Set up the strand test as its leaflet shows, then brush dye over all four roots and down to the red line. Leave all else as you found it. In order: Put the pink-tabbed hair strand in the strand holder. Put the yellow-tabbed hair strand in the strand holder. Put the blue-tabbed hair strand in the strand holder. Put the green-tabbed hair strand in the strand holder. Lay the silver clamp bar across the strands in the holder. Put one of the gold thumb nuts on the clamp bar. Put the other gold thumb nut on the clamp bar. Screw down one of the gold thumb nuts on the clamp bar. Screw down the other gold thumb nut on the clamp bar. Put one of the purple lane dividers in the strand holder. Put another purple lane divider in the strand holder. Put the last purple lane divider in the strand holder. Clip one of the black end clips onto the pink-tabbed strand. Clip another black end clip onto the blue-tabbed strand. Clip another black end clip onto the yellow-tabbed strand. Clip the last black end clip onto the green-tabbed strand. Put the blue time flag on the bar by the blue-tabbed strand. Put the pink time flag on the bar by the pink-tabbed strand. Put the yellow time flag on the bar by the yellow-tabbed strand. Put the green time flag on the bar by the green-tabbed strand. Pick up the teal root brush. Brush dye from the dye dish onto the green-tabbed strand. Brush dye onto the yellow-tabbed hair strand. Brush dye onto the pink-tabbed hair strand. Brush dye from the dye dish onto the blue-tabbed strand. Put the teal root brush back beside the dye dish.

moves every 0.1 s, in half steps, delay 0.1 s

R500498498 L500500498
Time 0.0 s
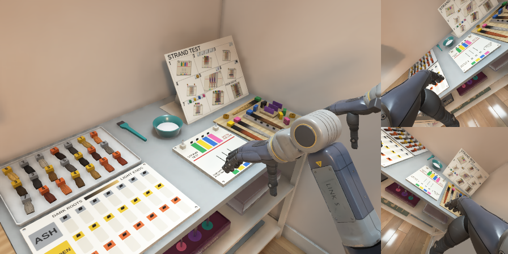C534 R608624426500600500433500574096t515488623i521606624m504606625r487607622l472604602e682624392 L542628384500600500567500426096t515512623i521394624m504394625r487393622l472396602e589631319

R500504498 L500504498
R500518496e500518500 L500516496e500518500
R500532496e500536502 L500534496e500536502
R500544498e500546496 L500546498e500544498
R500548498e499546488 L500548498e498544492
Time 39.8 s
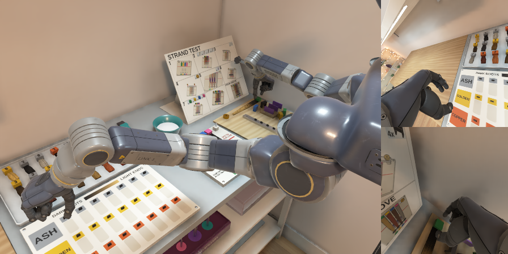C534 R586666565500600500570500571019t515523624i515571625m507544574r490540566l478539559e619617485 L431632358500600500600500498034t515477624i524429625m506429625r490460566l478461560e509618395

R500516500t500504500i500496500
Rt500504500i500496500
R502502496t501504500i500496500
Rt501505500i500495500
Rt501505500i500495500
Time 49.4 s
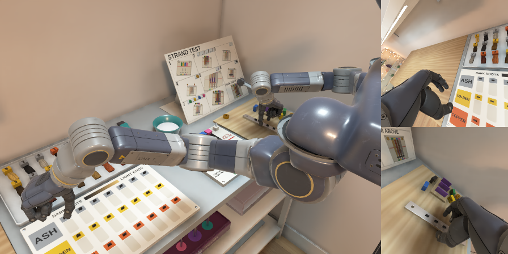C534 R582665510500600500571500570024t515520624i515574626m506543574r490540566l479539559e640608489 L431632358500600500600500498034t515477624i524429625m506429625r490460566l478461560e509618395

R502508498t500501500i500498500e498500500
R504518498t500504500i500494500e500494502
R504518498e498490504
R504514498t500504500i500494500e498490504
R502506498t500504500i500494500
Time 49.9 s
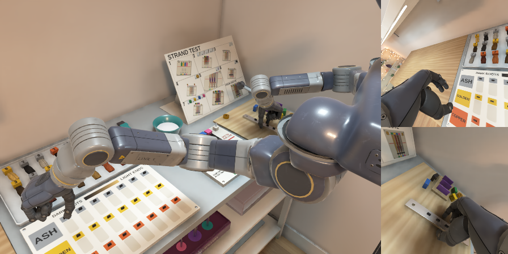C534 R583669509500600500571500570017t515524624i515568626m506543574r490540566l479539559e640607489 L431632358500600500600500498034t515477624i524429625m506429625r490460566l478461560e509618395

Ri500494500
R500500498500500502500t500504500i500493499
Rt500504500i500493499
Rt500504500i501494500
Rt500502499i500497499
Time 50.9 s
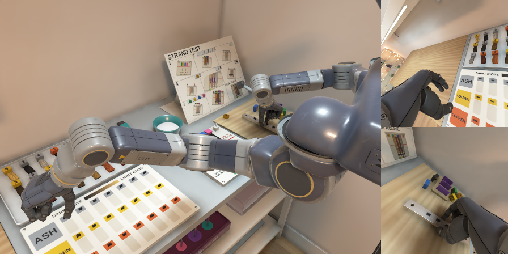C534 R581665509500600500569500572008t515529624i516561625m507544571r490540563l479539556e639601491 L431632358500600500600500498034t515477624i524429625m506429625r490460566l478461560e509618395

R463424484500474500500m500500497l500500498e473402519
R451442478500466500500m500500497r500500497l500500498e466426512
R443470475500462500500e460466504
R441488477500462500500m500500497r500501497l500501498
R441496477500460500500
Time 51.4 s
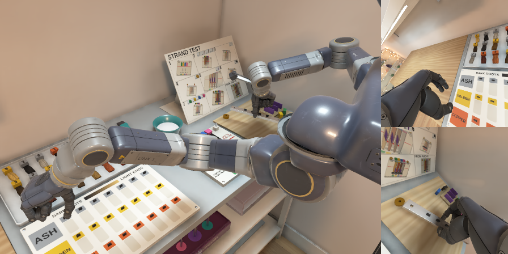C534 R567653504500600500543500590008t515529624i517561625m507544566r490540559l479540553e630585494 L431632358500600500600500498034t515477624i524429625m506429625r490460566l478461560e509618395

R441498475500460500500m500500497r500501498l500501498
R441498475500460502500e466490500
R441498477500460502500e472492499
R441498477500460500500m500501499r499501499l500501499e476510499
R441496477500460500500
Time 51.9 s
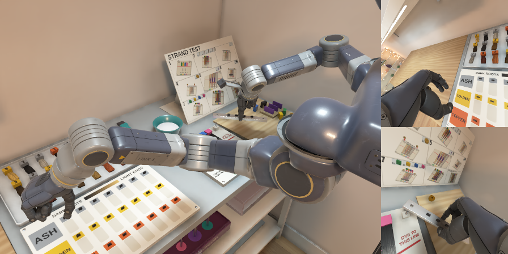C534 R550653497500600500506500600008t515529624i517561625m507544563r490541557l478541551e622585494 L431632358500600500600500498034t515477624i524429625m506429625r490460566l478461560e509618395

R441498475500460502500
R441498477500460502500
R441498475500460502500e472498495
R441498475500462502500e472494495
R443498477500462500500e474500495
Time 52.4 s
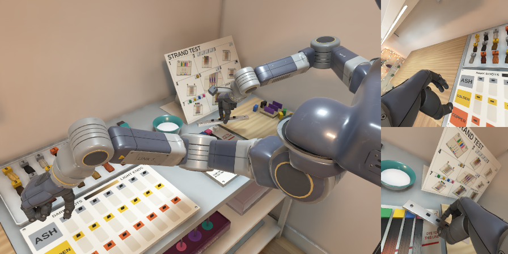C534 R533653490500600500468500595008t515529624i517561625m507545563r490542556l478542551e614585493 L431632358500600500600500498034t515477624i524429625m506429625r490460566l478461560e509618395

R443498477500460500500e476502495
R443498477500460502500e472500493
R445502478500462502500t503518495r500501499e474500493
R451506478500466502500
R467514485500476502500
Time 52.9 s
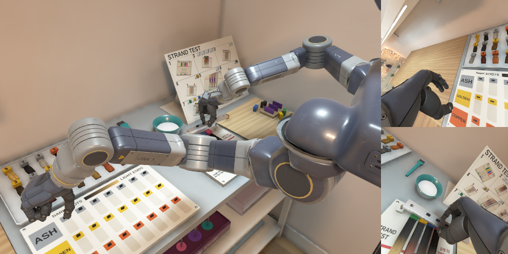C534 R517653484500600500436500577008t516529624i517561625m507545563r490543556l478542551e607585491 L431632358500600500600500498034t515477624i524429625m506429625r490460566l478461560e509618395

R482520491500486502500
R492512496
R500504498
R504498498500500500500
hold
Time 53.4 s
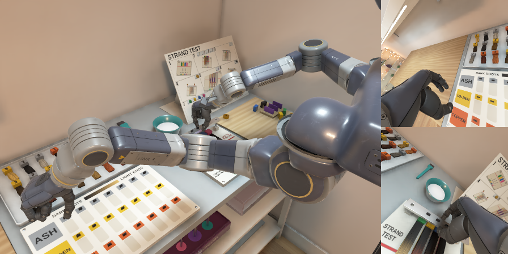C534 R514657483500600500431500572008t516529624i517561625m507545563r490543556l478542550e606588490 L431632358500600500600500498034t515477624i524429625m506429625r490460566l478461560e509618395

R502498500
R502500502502504500500
R502500502504506498500
hold
hold
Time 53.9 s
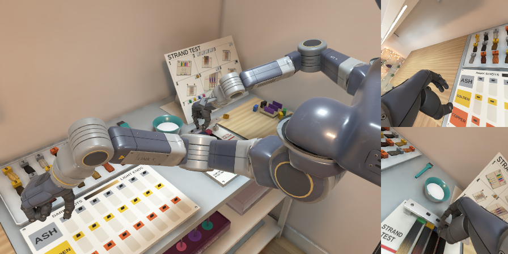C534 R514657484501600502433499574008t516529624i517561625m507545563r490543556l478542550e605587490 L431632358500600500600500498034t515477624i524429625m506429625r490460566l478461560e509618395

hold
hold
R504498500
hold
Rt503519494
hold
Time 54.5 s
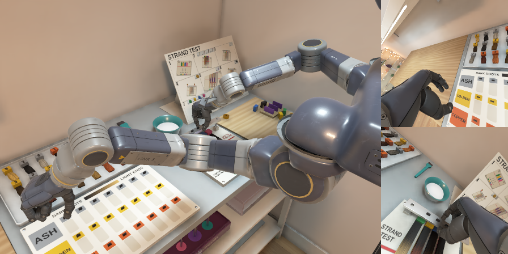C534 R514657484501600502433499574008t516529624i517561625m507545563r490543556l478542550e605587490 L431632358500600500600500498034t515477624i524429625m506429625r490460566l478461560e509618395

hold
hold
R502500498498498500500
R502506498
R502508500
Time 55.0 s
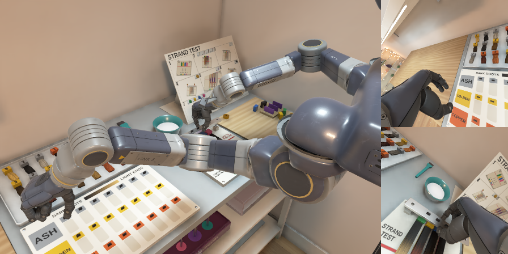C534 R514658484501600501432500573008t517529624i517561625m507545563r490543556l478542550e605588490 L431632358500600500600500498034t515477624i524429625m506429625r490460566l478461560e509618395

R502510500
R502508500
R502504500
hold
hold
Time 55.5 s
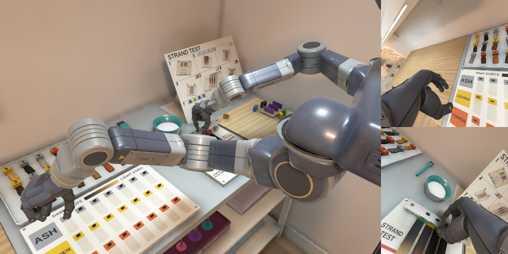C534 R514660484501600501432500573008t517529624i517561625m507545563r490543556l478542550e605589490 L431632358500600500600500498034t515477624i524429625m506429625r490460566l478461560e509618395

R502492498
R502488498
R502486500
R502486500
R502490500
hold
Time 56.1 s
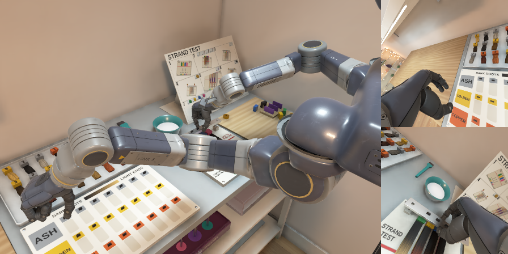C534 R514657484501600501432500573008t517529624i517561625m507545563r490543556l478542550e605588490 L431632358500600500600500498034t515477624i524429625m506429625r490460566l478461560e509618395

hold
R502498498502498502500
R502500498502496502500e500498500
R502506498e500500500
R502508500e500502500
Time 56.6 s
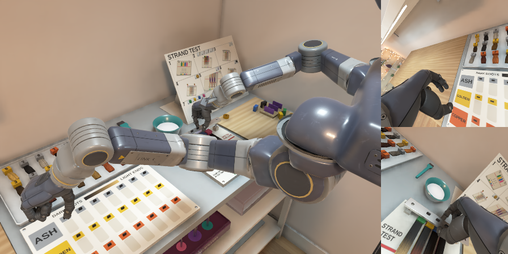C534 R514657484500600502431499572008t517529624i517561625m507545563r490543556l478542550e605588490 L431632358500600500600500498034t515477624i524429625m506429625r490460566l478461560e509618395

R502508498
R502506500
R502504500
hold
hold
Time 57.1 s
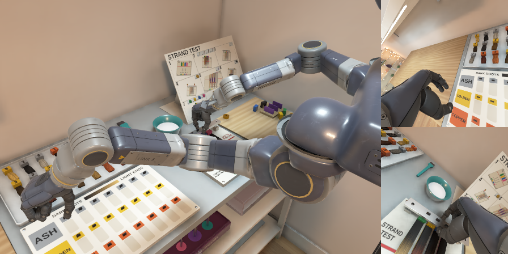C534 R514659484500600502431499572008t517529624i517561625m507545563r490543556l478542550e605589490 L431632358500600500600500498034t515477624i524429625m506429625r490460566l478461560e509618395

R502504498
R502510498
R502514498
R502512500
R502510500i501483494
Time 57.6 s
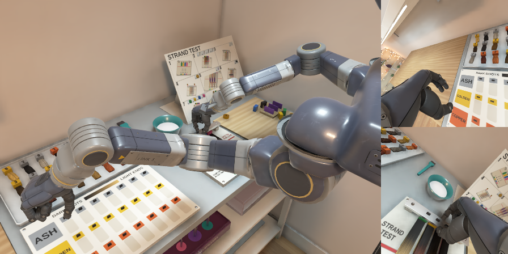C534 R514662484500600502431499572008t517529624i517561625m507545563r490543556l478542550e605591490 L431632358500600500600500498034t515477624i524429625m506429625r490460566l478461560e509618395

R502506498
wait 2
Rt502514496i502487496
Rt501505499i501495499
R502496500t500499500i500501500
Rt500498500i500502500
R502496500t500497500i499503500
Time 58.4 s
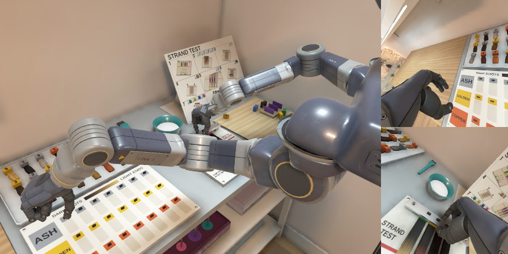C534 R514663484500600502431499572010t516528624i515563626m507545563r490543556l478542550e605591490 L431632358500600500600500498034t515477624i524429625m506429625r490460566l478461560e509618395

R504492500t500496500i499504500
R508480508500496500500t500488500i500512500m500499505r500499504l500498504
R517470519500492500500t499482500i500519500m500499504l500499503e524480509
R530466537500488500500t499486500m500499509r500498507l501498506e547474514
R542468552500484500500r500499503l501499502e563472515
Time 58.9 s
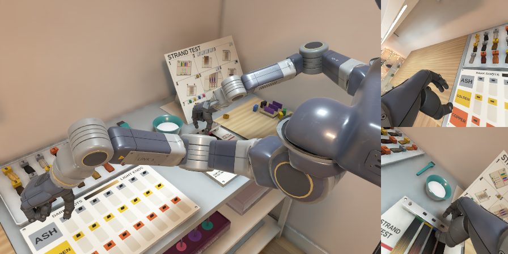C534 R517658487500600502428499569033t515514624i515579626m507544567r490542559l478541553e611587492 L431632358500600500600500498034t515477624i524429625m506429625r490460566l478461560e509618395

R547480560498480500500m500500506r500500502l500500502e571478513
R545494556498480500500r500500502l500500502
R534502543500486500500
R521504525500492500500r500500502
R508502510r500500502l500500502
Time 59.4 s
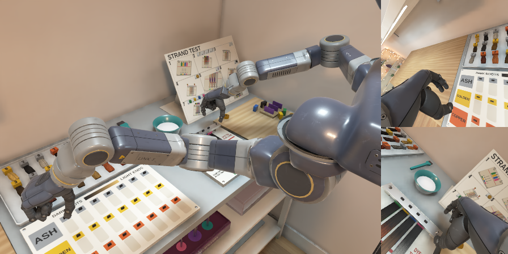C534 R527655501500600501418499557040t515509624i515584626m507543574r490541564l478540558e626585494 L431632358500600500600500498034t515477624i524429625m506429625r490460566l478461560e509618395

Rr500500502
hold
Rl501500501
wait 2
Ri500502500m499500501
Rt500495501i502507501m499501512
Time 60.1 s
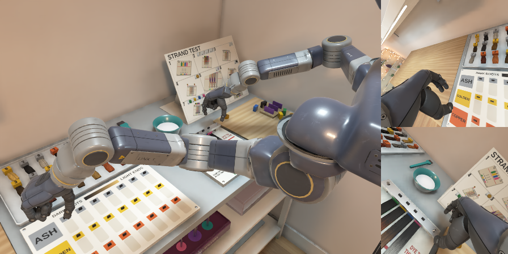C534 R528656502500600501417500557040t515509624i515584626m506543574r490541566l479539560e626585494 L431632358500600500600500498034t515477624i524429625m506429625r490460566l478461560e509618395

Rt500488501i505514500m498512533
Rt500482499i506517499m499541547
Rt500484498i507514498m501555537
Rm502549517
Rm502528502
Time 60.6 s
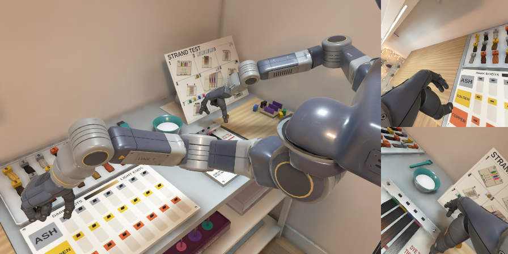C534 R528656502500600501418500557096t515489623i523605625m506595626r490541566l479539560e626585494 L431632358500600500600500498034t515477624i524429625m506429625r490460566l478461560e509618395

hold
hold
R510488510500496500500t500506501i500498501m500497500
R521480525500490500500t500515501i500489501m500488500
R536492546500484500500t500516501i500489501m500487500e538494500
